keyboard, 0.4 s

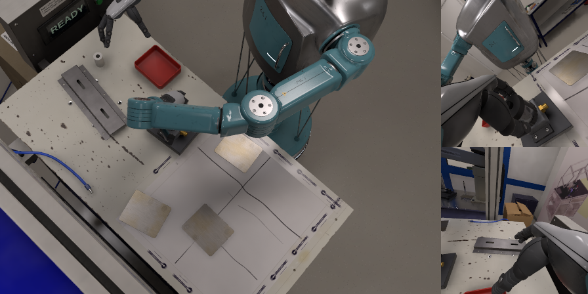R -178 1141 736, 14 88 -45, -96 0 -29, 96, tips 15 -12 123, 21 106 124, 4 106 125. L -41 1209 531, 0 100 1, -55 0 -84, 60, tips 15 -9 124, 21 -84 126, 4 -85 125. Base. Camera 1324, 7 94 34, 100 -8 0

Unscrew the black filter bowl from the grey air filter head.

L> s1 x14 thumb 0 -6 0 index 0 6 0 middle 0 7 0
